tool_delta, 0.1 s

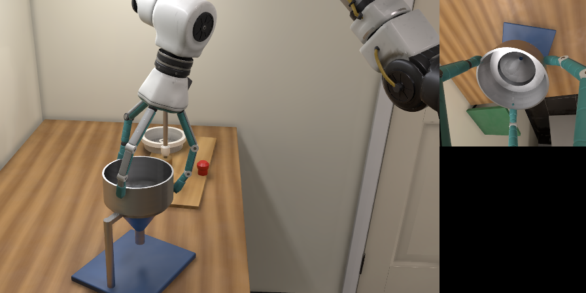R -123 429 790, -27 96 -6, 63 13 -77, 120, tips 0 -65 199, 57 35 200, -57 34 200. Base. Camera 617, 2 41 91, 100 -5 0

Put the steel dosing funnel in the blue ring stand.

R501500501500500500487t500502500i497498500m503498500 B500500500
